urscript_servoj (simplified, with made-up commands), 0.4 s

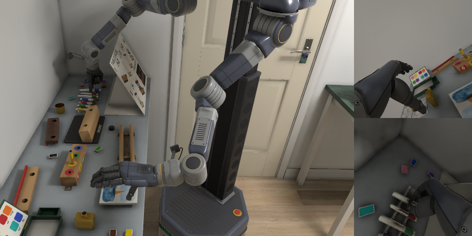R joints 85 75 -127 66 69 -60 132, 308 -596 29, 24 18 -95, -65 -70 -29, 2, tips 15 35 124, 16 59 125, 7 44 68, -10 40 60, -21 40 55. L joints -13 50 72 44 33 -71 -105, 690 146 151, 48 -43 -76, -57 51 -65, 96, tips 15 12 123, 21 -106 124, 4 -106 125, -13 -107 122, -28 -104 102. Torso joints 695. Base. Camera 1025 670 788, -62 -56 -54, -70 71 7
right: servoj([1.4870, 1.3137, -2.2103, 1.1488, 1.1994, -1.0496, 2.3001])
right: rq_move(250)
right: set_thumb([0.015, 0.035, 0.124])
right: set_index([0.016, 0.059, 0.125])
right: set_middle([0.007, 0.044, 0.068])
right: set_ring([-0.010, 0.040, 0.060])
right: set_little([-0.021, 0.040, 0.055])
left: servoj([-0.2191, 0.8669, 1.2643, 0.7656, 0.5739, -1.2325, -1.8282])
left: rq_move(0)
left: set_thumb([0.015, 0.012, 0.123])
left: set_index([0.021, -0.106, 0.124])
left: set_middle([0.004, -0.106, 0.125])
left: set_ring([-0.013, -0.107, 0.122])
left: set_little([-0.028, -0.104, 0.102])
set_torso([0.695])
set_base([0.000, 0.000, 0.0000])

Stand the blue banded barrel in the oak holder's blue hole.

right: servoj([1.3903, 1.4226, -2.1572, 1.1408, 1.2536, -1.1237, 2.1462])
right: rq_move(255)
right: set_thumb([0.016, 0.046, 0.121])
right: set_index([0.018, 0.049, 0.122])
right: set_middle([0.007, 0.044, 0.064])
right: set_ring([-0.010, 0.041, 0.057])
right: set_little([-0.021, 0.041, 0.052])
left: servoj([-0.2207, 0.8687, 1.2633, 0.7711, 0.5720, -1.2350, -1.8225])
set_torso([0.693])
set_base([0.000, 0.000, 0.0001])
